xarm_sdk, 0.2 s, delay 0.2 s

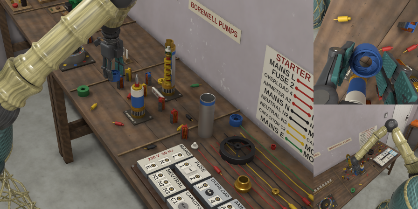R 661 -66 165, 0 0 -100, 100 1 0, 50. Base. Camera -386 -1409 1248, 56 58 -59, 72 -70 -1
arm.set_servo_cartesian([661.3, -65.7, 165.4, 179.8, 0.0, 90.4])
arm.set_gripper_position(378)
base.move(0.0, 0.0, 0.0)

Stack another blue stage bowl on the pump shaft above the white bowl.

arm.set_servo_cartesian([667.8, -123.4, 225.3, 180.0, 0.0, 106.4])
arm.set_gripper_position(307)
base.move(0.1, 0.0, 0.0)
